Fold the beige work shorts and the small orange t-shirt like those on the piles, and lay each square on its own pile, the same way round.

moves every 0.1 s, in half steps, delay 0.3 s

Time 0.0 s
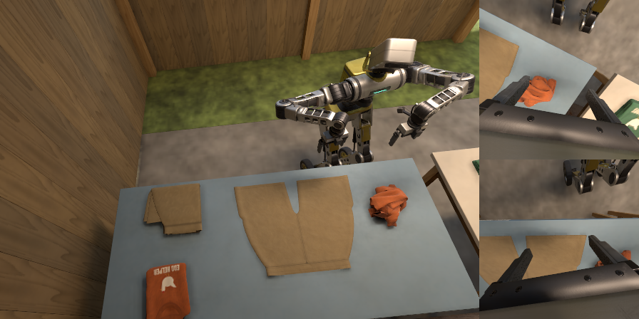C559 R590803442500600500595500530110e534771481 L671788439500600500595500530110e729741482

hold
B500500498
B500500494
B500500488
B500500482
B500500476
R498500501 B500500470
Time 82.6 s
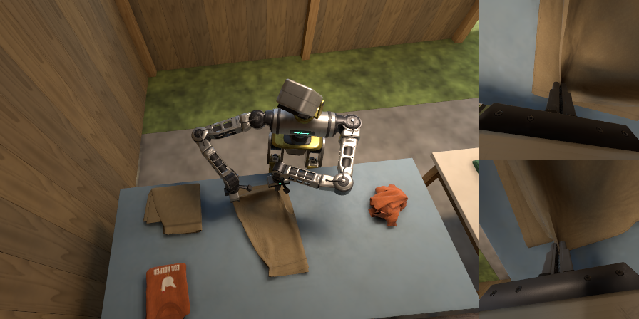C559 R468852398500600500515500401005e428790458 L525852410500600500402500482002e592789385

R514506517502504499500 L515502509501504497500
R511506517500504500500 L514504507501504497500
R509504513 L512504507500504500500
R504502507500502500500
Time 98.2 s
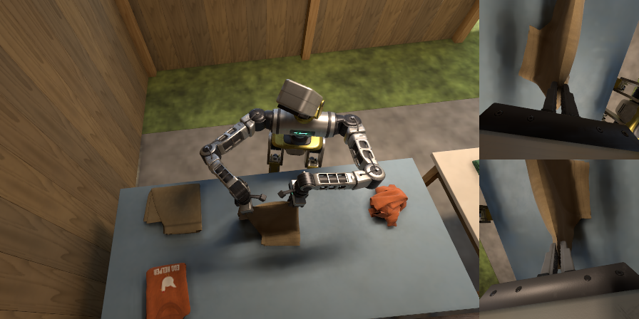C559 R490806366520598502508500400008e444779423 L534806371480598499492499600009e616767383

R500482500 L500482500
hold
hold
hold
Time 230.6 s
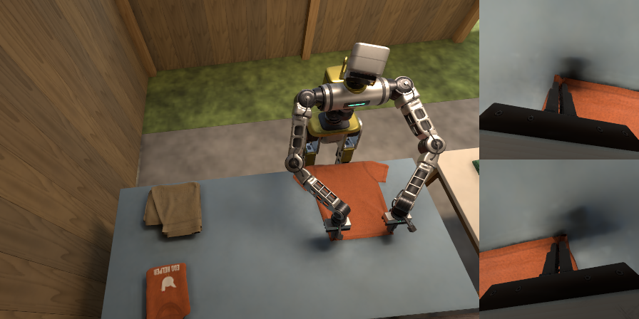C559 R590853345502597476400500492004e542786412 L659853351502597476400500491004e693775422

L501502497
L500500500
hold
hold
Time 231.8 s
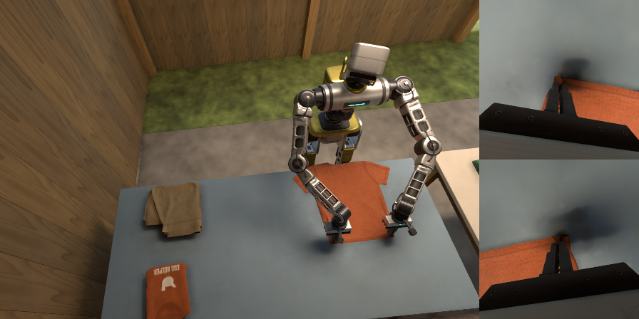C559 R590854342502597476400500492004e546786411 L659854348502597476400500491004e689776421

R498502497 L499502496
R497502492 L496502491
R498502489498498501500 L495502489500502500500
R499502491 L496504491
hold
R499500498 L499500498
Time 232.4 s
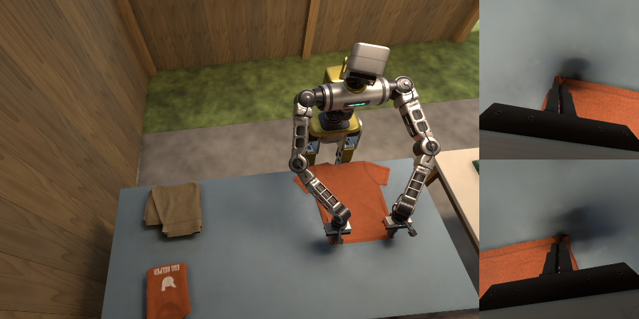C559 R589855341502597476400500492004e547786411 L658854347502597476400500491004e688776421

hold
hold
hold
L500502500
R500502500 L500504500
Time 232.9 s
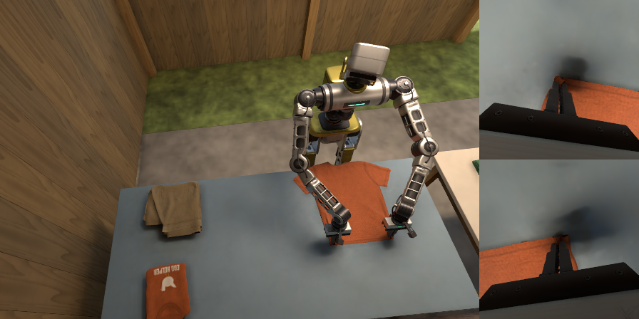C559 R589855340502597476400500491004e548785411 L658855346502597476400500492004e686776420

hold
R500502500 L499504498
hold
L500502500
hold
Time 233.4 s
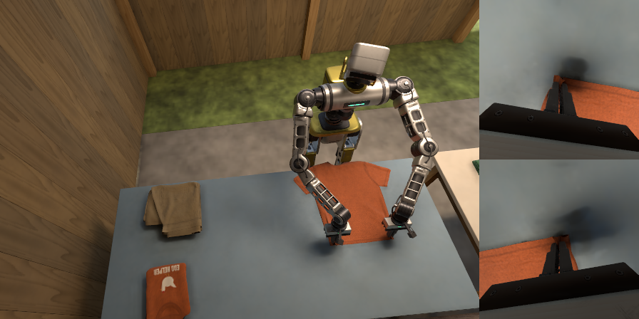C559 R589855340502597475400500491004e548785411 L658855346502597476400500492004e685776420

hold
R497500499500500500518 L503502501500500500518
R492500498 L508502502
R489502498 L513502501
R490502499 L512502500
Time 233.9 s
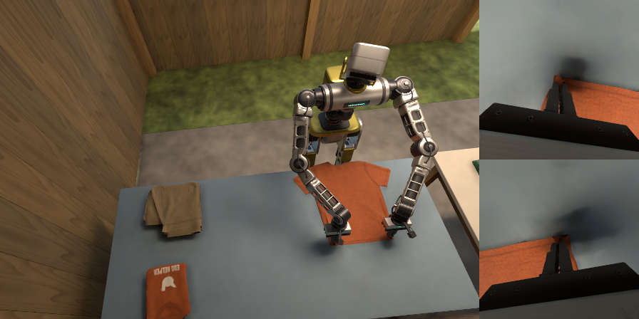C559 R589855340502597475400500491006e548786411 L658855346502597476400500492005e685777420

R493500500 L508502502
L506502501
hold
hold
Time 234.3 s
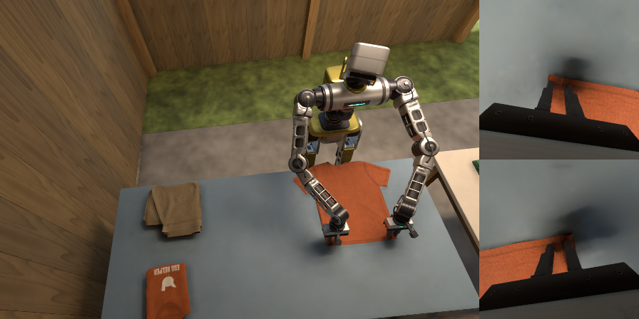C559 R587855340502597475400500491022e546786411 L660855346502597476400500492022e686776421

hold
R499496498 L500496500
R500490500 L500490500
R498486501 L500484500
R499484503 L498480501
R499482503502500499500 L500480500
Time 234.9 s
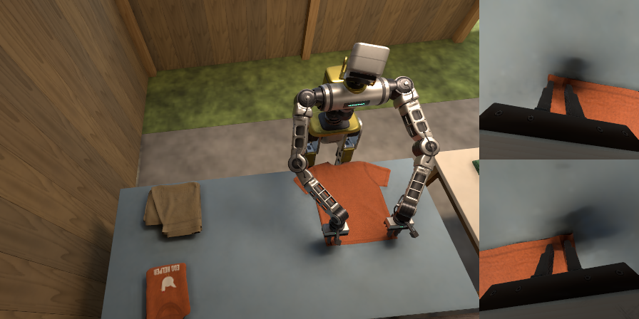C559 R587855340502597476400500491022e546785411 L660855346502597476400500492022e687776421

R501482504 L501480502499500498500
R501480504 L499482503
R501478504500498500500 L499484503498502501500
R504478509499490498500 L498484501497510502500
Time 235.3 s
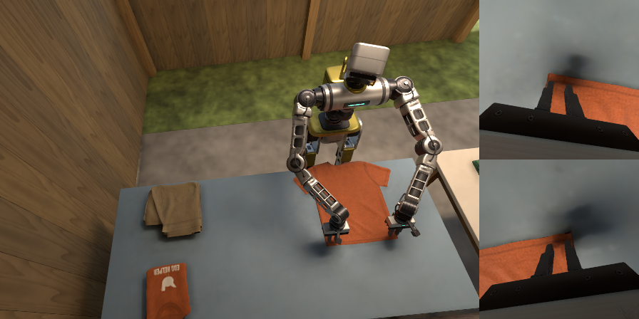C559 R587852340502597476400500491022e544784411 L660852346502597476400500492022e689774421

R508476519497478499500 L498484501497520502500
R513472530497472499500 L497484502496524505500
R520470542498472497500 L497484502496526505500
R526470555498470497500 L497486502495526503500
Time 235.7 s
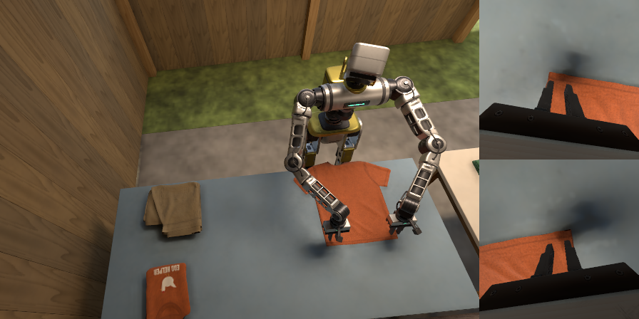C559 R587847341504597476401501488022e541783411 L660847347501597474400500495022e693772421

R530468564496470498500 L499486503493526504500
R538468573497470499500 L499484503494528506500
R543468580497468499500 L499484506494528506500
R547468586498468497500 L501484504493528504500
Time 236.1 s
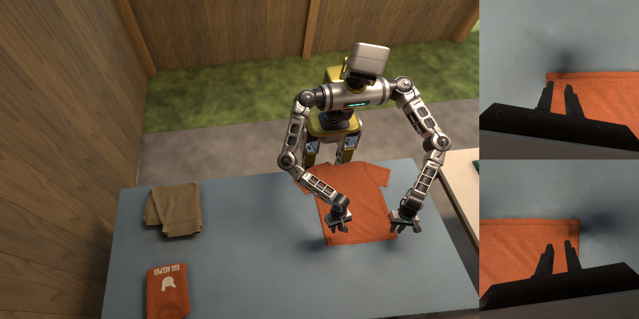C559 R591840350510596475406501466022e532783413 L660844347493596472401497514022e698771423

R549470590498468497500 L499486506495528503500
R552474590499468498500 L499486506496528505500
R557478590497468499500 L501486504494528506500
R559482586496468498500 L502486503493530504500
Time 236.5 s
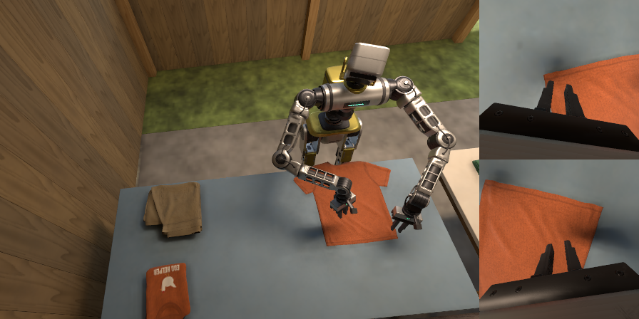C559 R601833368518595475417501445022e527782415 L660840348483594470407495536022e703771426

R555486581498468497500 L502486506493530504500
R554494572499468498500 L502486506494528506500
R554498565501470502500 L502488506494528506500
R556500564502472503500 L503488508495528503500
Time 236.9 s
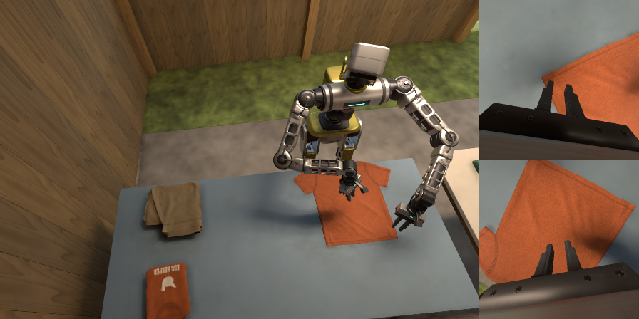C559 R613827387525594478433500426022e529783415 L660837349473592471417493556022e706770428

R558500563501472502500 L503490508495528503500
R558500560499474503500 L503490508494528506500
R561500556501474504500 L504492507494528506500
R562502555502474503500 L504492507495526503500
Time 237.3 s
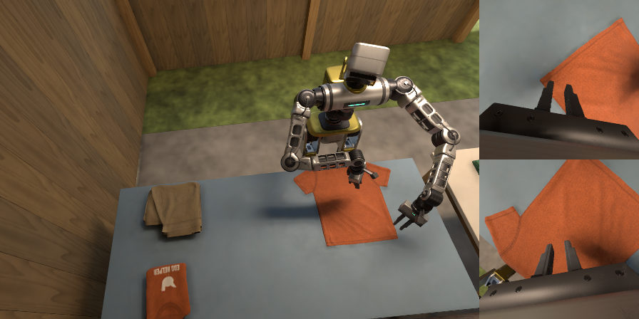C559 R625826403529594484452500413022e538785412 L660834351464589474431493573022e709771430

R562504555501476502500 L504492507495524503500
R562502550501478502500 L505492508495524503500
R561502549501478502500 L505494508495524503500
R561504546501478502500 L504496507495524503500
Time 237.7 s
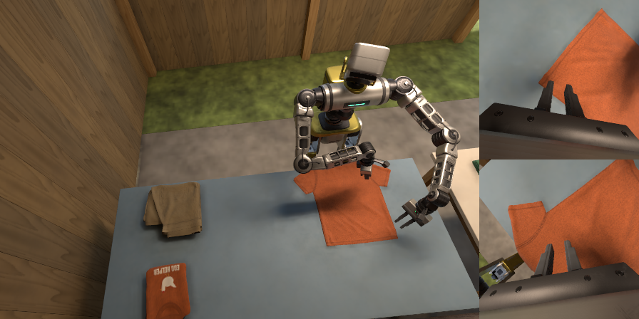C559 R637827414529595489468499405022e553786411 L661832352456587478446494584022e710772431

R560504544501478502500 L503496508496522505500
R558504541501480502500 L503498508498520504500
R554504539501482502500 L504498507497520502500
R552504535501484502500 L504498507495518503500
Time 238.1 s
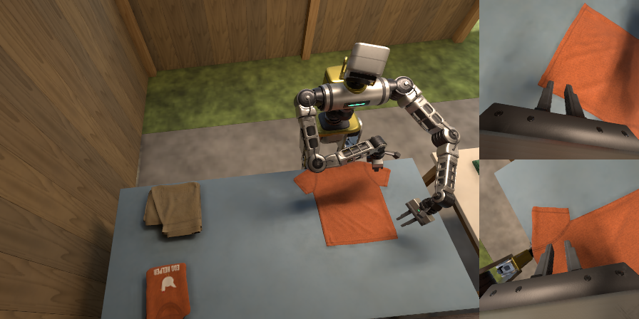C559 R653828426528596496487499401022e568786412 L662831354449585484465497594022e710772431

R549504530500484500500 L503498505497516502500
R545506528498484501500 L505500504497514502500
R537506524499488503500 L502498503497514502500
R522502515500494500500
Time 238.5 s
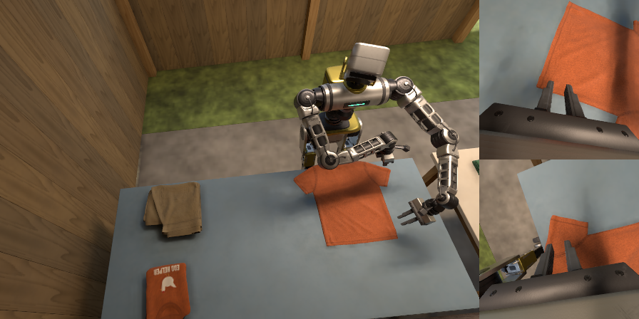C559 R665829435527596501502500400022e582785415 L663830356445583490480499598022e709773431

R508500504
R500500500 L500500500
hold
hold
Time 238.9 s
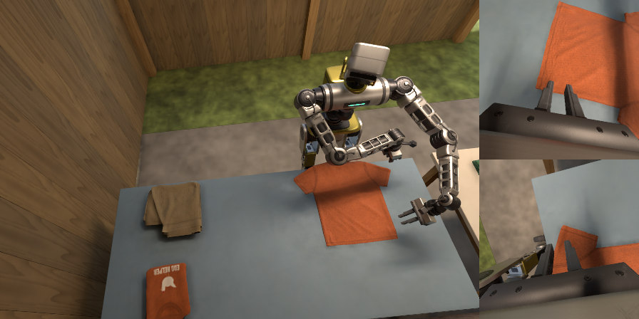C559 R673830440526597502511500401022e590784418 L664830356443582493489501599022e708773430

hold
B504500498
B512500493
B520500488
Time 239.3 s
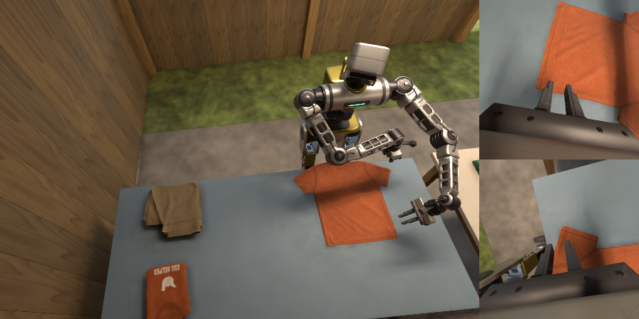C559 R673830440526597502511500401022e590784418 L664830357443582493489501599022e708773430

B518500489
hold
hold
hold
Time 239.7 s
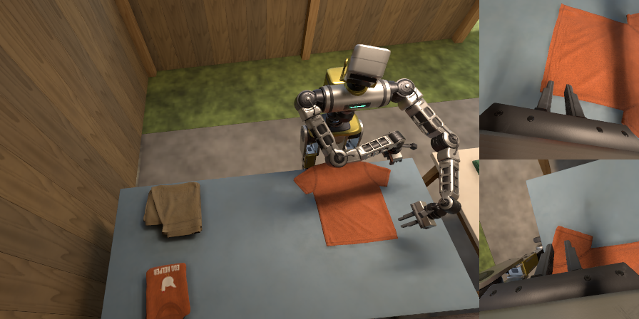C559 R673829436526596502509499400022e589784414 L662830353443582494490501600022e708773424

hold
hold
hold
hold
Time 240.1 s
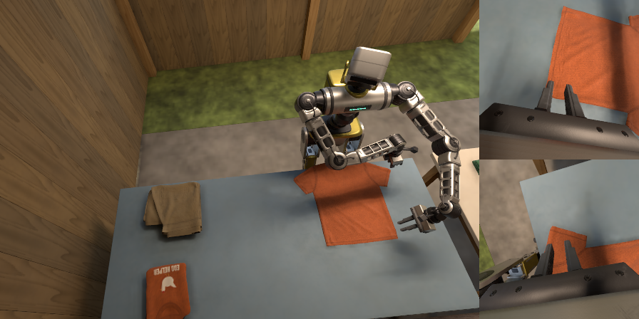C559 R672829431526596502508500400022e588784412 L661830349443582495492501600022e707773421

R500508500e500508500 L500508500e500508500
R500522500e500522500 L500522500e500522500
R500538500e500536500 L500538500e500536500
R500548500e498544501 L500548500e497544499
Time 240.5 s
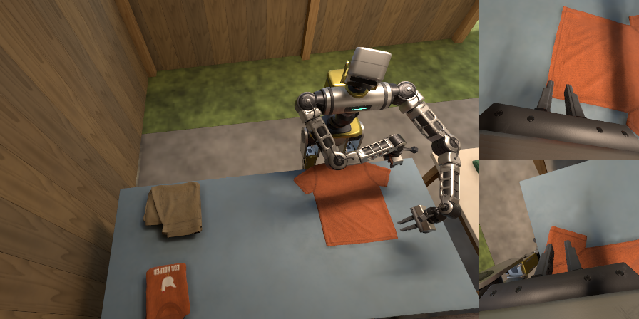C559 R672830431526596502508500400022e588784412 L661830348443582495492501600022e707773421

R500550500e498544501 L500550500e497544499
R500544500e500542500 L500544500e499542498
R500538500e500540500 L500538500e500540500
R500528500e501534497 L500528500e503534501
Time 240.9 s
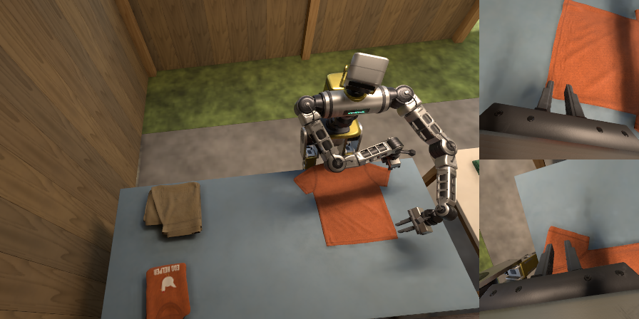C559 R672836431526596502508500400022e588791413 L661836348443582495492501600022e707780421

R500514500e501522497 L500514500e503520501
R500502500
hold
hold
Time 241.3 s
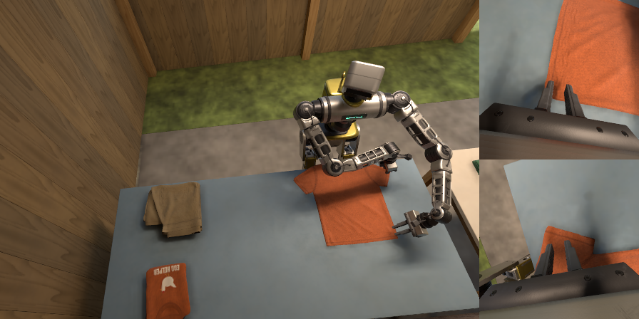C559 R672846431526596502508500400022e588800413 L660846348443582495492501600022e707789421

hold
R504512499500500500511 L503510501500500500511
R510522501 L504518502
R513528501 L506524501
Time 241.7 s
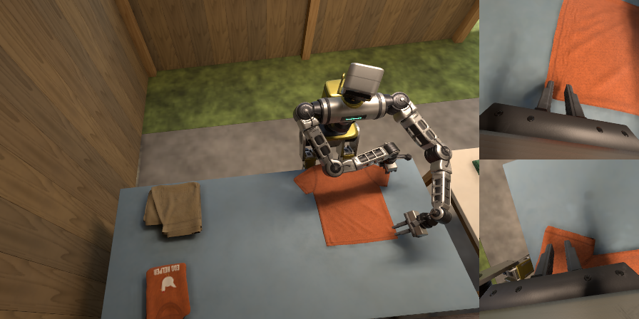C559 R672846431526596502508500400022e588800412 L661847348443582495492501600022e707790421

R513530501 L506526501
R510528501 L504526502
R509522499500498500500 L504520502
R504512499 L503512501501500502500
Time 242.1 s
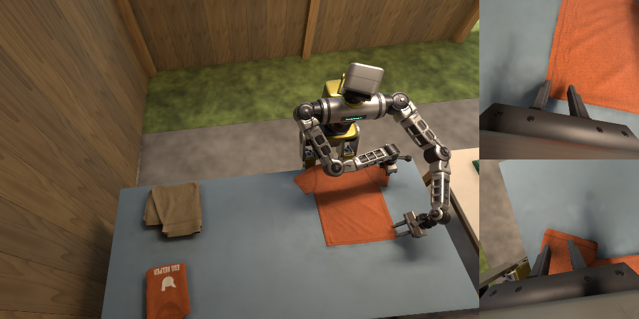C559 R674849431526597502508500400033e590802414 L661849349443582495492501600033e707791421

R501504502
hold
hold
hold
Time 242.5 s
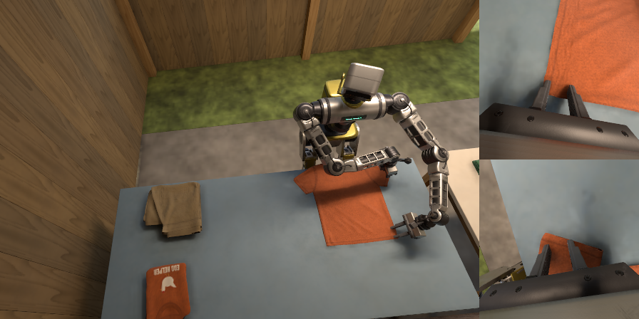C559 R676855431526597502509500400033e591803415 L662854349443582495492500600033e705793421

R500502500 L500504500
R500504500 L498506501
L498508501
R500504500 L500510500
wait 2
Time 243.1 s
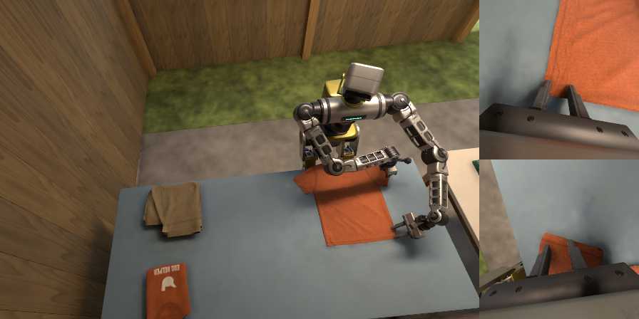C559 R676855431526597502509500400033e591803416 L662854349442582495491500600033e705793421

R499506498
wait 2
R500504500501500502490 L498508501502500499490
R500504500501500502490 L498508501502500499490
R499506498500500500490 L500508500502500499490
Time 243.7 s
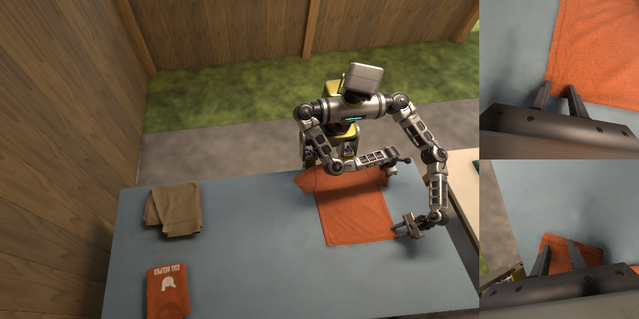C559 R676855431526596502509500400033e591803416 L662854349442581495492500600033e705793421

R499506498500502500497 L501508502
hold
hold
R499504498 L501510502
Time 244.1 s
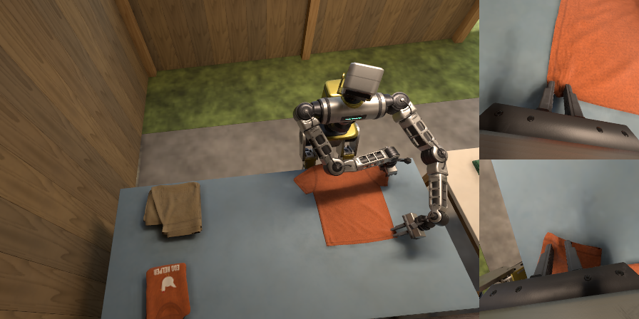C559 R676855431526596502509500400023e591803416 L662854349442582495491500600019e705793421

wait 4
R501504497500500500490 L501510502501500497490
R501504497500500500490 L501508502501500497490
R499506498500500500495 L501508502502500499495
R499506498498500501495 L501510502500500500495
R499504498
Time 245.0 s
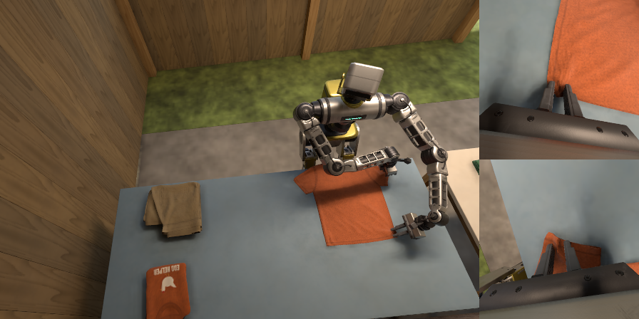C559 R676855431526596502508500400010e591803416 L662854349443582495491500600009e705793421

R500504500501500502500
hold
R499506498 L501508502502500499490
L501510502
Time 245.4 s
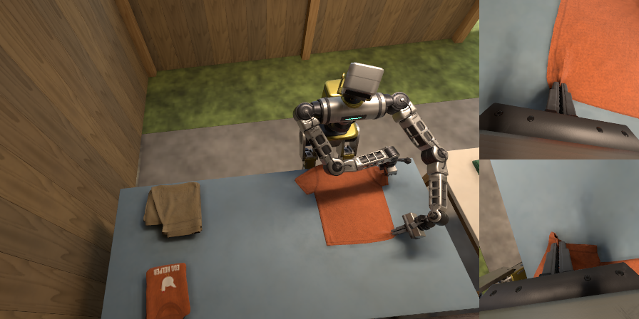C559 R676855431526597502508499400004e591803416 L662854349442582494491501600003e705793421

hold
R500504500
hold
hold
